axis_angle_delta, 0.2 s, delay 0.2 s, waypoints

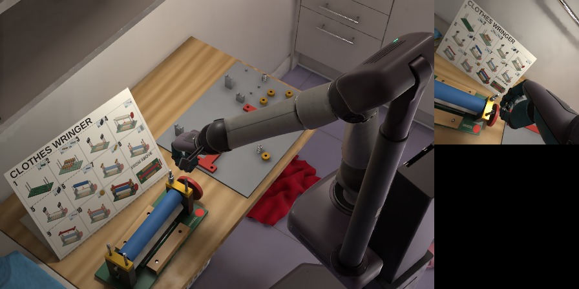R 402 290 223, 0 0 -100, 99 15 0, 6, tips 16 36 124, 24 55 125, 5 60 125, -10 43 55, -22 42 50. Base. Camera -411 837 1534, 49 -39 -78, -62 -78 0

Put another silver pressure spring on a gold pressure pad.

position: -0.3 0.5 -1.0; rotation: 0.44 0.70 0.57 0.2; gripper: 0.0; thumb: 0.0 1.6 -0.5; index: -0.2 -0.6 -0.3; middle: 0.0 -1.1 -0.5; ring: 0.0 -0.1 0.0; little: 0.1 -0.1 0.1
base: 0.0 0.0 0.0
